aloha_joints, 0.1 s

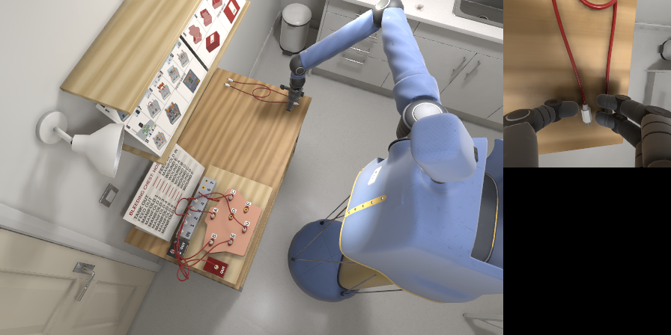R joints 78 72 -119 100 -53 -19 -151, 564 -637 830, 3 -15 -99, -5 -99 15, 26, tips 0 -25 159, 15 23 160, -15 24 160. Torso joints 915. Base. Camera 389 439 2438, 14 -35 -93, -93 -37 0
[1.362, 1.249, -2.072, 1.745, -0.926, -0.336, -2.632, 0.17, 0.000, -0.025, 0.159, 0.015, 0.023, 0.160, -0.015, 0.024, 0.160, 0.915, 0.000, 0.000, 0.000]

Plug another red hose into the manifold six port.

[1.352, 1.244, -2.074, 1.738, -0.914, -0.338, -2.635, 0.17, 0.000, -0.025, 0.159, 0.015, 0.024, 0.160, -0.015, 0.024, 0.160, 0.915, 0.000, 0.000, 0.000]
